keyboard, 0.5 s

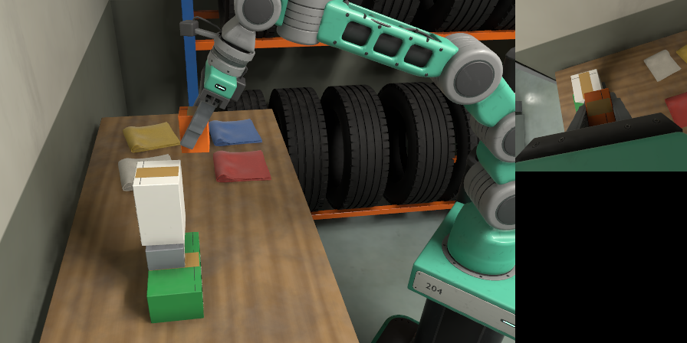R -118 428 769, -46 89 -2, -6 -1 100, 39. Camera 750, 1 55 83, 100 -1 0

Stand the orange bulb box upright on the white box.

> a44 f5 s31 q2 x39
